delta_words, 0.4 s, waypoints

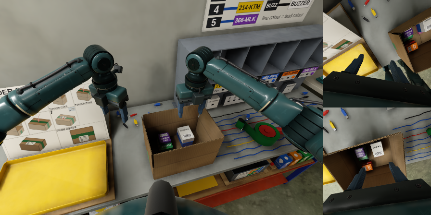R 106 423 412, 0 100 0, 97 0 23, 67. L -162 407 385, 0 100 0, 89 0 -46, 74. Base. Head 0 44. Camera 657, 0 70 72, 100 0 0

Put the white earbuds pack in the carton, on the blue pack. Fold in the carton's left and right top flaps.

R right 65 up 16 near 28 cw 13 L right 1 ccw 31 B500500500
